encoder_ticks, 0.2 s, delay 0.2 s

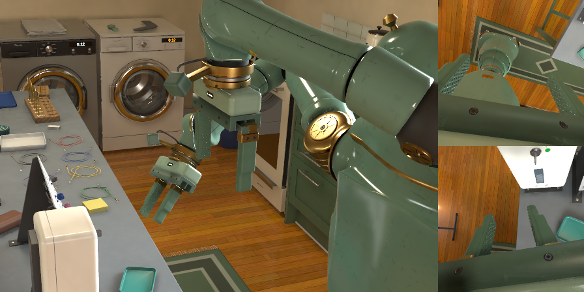R joints 51 118 -66 133 102 -26 18, 365 -427 259, 64 23 -74, 16 -97 -17, 46. L joints 140 -6 -99 59 -90 127 -159, 408 -63 524, 0 0 -100, 0 -100 0, 110. Torso joints 374. Camera 797 630 867, -45 -81 -37, -88 47 5
2631,3386,1293,3557,3214,1752,2249,46,3640,1985,922,2723,1022,3495,239,110,374

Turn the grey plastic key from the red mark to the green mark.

2550,3327,1191,3494,3161,2135,1971,46,3640,1985,921,2722,1022,3496,237,110,374
